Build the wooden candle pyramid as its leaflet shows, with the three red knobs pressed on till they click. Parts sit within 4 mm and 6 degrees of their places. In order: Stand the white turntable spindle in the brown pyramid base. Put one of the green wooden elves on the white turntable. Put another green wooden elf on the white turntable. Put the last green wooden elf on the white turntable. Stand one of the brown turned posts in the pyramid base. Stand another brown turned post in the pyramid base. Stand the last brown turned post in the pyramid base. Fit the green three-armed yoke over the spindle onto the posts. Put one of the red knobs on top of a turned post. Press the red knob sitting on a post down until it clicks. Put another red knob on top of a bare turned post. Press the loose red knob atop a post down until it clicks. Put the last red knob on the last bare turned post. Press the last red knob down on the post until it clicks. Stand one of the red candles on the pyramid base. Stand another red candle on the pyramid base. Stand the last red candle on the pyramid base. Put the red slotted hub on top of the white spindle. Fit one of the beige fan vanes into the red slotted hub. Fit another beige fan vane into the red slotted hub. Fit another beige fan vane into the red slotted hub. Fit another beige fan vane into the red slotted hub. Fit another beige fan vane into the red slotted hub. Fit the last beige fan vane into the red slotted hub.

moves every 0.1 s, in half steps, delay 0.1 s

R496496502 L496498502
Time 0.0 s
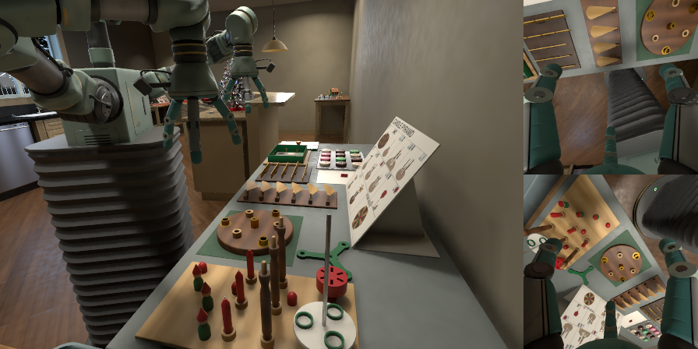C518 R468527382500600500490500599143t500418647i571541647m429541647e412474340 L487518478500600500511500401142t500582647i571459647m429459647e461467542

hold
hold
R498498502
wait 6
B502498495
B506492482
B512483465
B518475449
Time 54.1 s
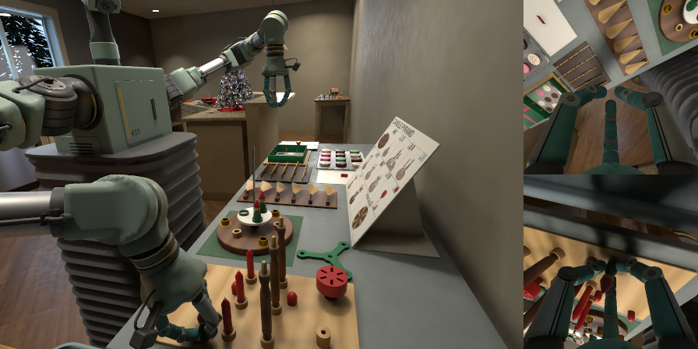C518 R471590335526596512420514559018t500484647i515509647m486508648e390519305 L513517495500600500474500403014t500515647i513492647m487492647e480473556

Rt500508496i488493494m512493493
Rt500508496i489494494
R498486502
R496466504
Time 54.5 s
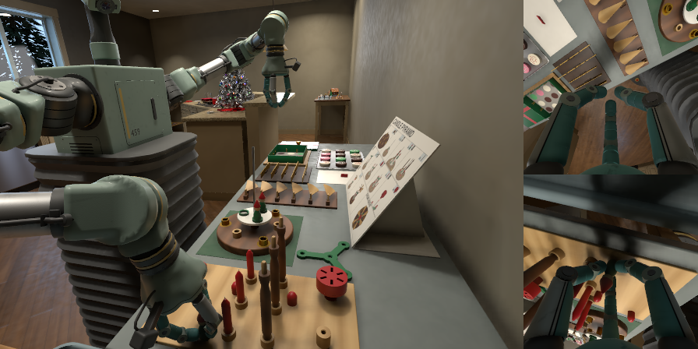C518 R471590335526596512420514559015t500484646i514508646m487507646e390519305 L513517495500600500474500403014t500515647i513492647m487492647e480473556

R489442516500502500500
R473424539498506500500
R459426572498514500500t500506497i491495496m509495496
R452442604498524502500t500505498i493496497m507496497
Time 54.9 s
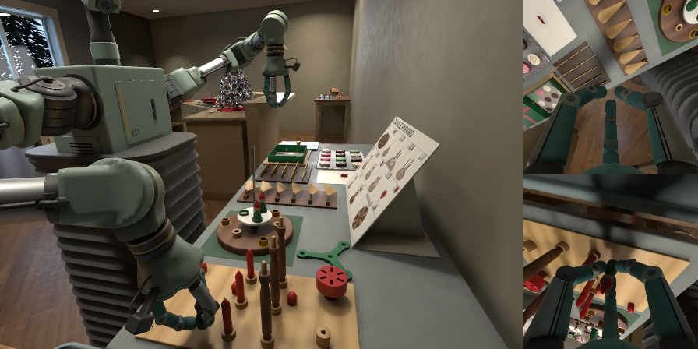C518 R469582338526596511421514560015t500484646i514508646m487507646e389516305 L513517495500600500474500404014t500515647i513492647m487492647e480473556

R459462630500532502500e548508502
R482476645500536502500i492496496m508496496e600522510
R506480650500538502500t500506497i491495495m509495495e645536522
R526482651500540502500t500507496i490495494m510495494e682544541
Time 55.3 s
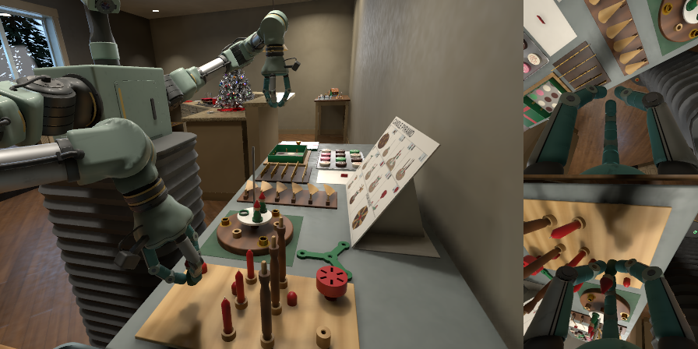C518 R464576357527596506432514572016t500484646i514508647m487507647e400518306 L513517495500600500474500403014t500515647i513492647m487492647e480473556

R538482651500540500500t500508496i490494494e701542562
R544484650500540500500
R548482648500540498500
R550482648502540498500e695502625
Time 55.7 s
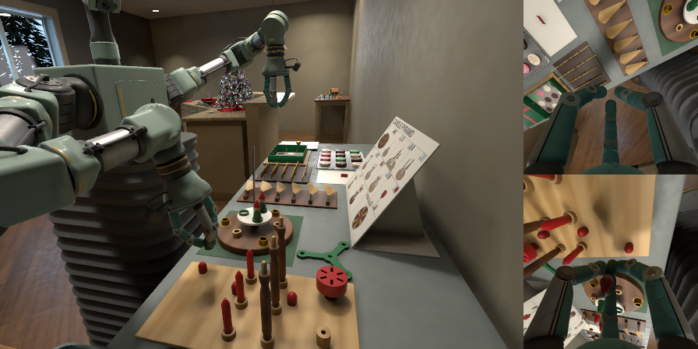C518 R470574380527596500448514584015t500484646i514508646m487507646e431524317 L513518495500600500474500404014t500515647i513492647m487492647e480473556

R552482644502538498500t500507497i491495496m509495496e677478631
R551484640502536498500t500506497i492496496m508496496e657452634
R547488624500532498500t500505498i493497497m507497497e629446627
R538490605500524498500e598446612
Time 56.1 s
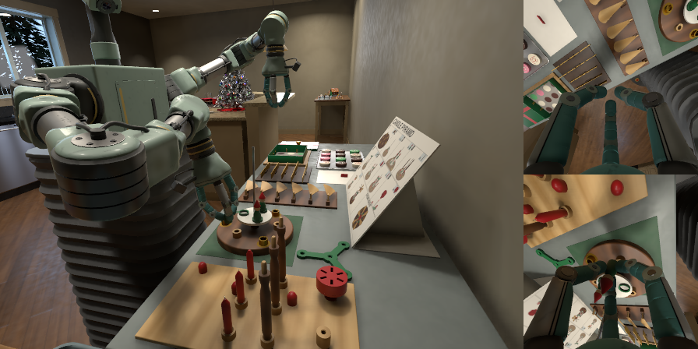C518 R478572402527596495467514593016t500484646i514508646m487507646e457519338 L513518495500600500474500404014t500515647i513492647m487492647e480473556

R529496581500516498500m507496497e567462585
R520500559e545474564
R511506538e526486539
R507510520e513492524
